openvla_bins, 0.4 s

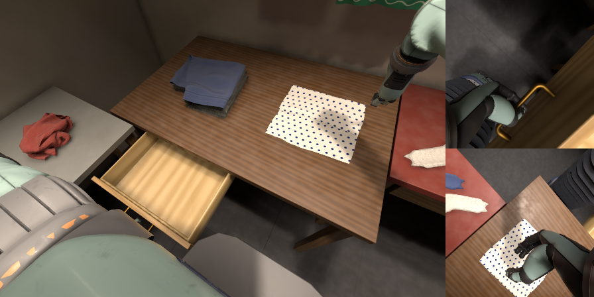R 409 -152 466, 47 -28 84, -23 88 42, 30, tips 12 18 104, 18 61 105, 4 61 105. L -297 249 651, 50 -45 74, 14 -81 -58, 0, tips 12 -43 100, 18 -44 104, 3 -43 102. Base. Head 31 49. Camera 1319, -9 -54 -83

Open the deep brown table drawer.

128 128 128 128 128 128 95 128 128 128 128 128 128 128 128 128 126 131 126 128 128 128 0 128 128 128 128 128 128 128 128 128 128 128 128 128 128
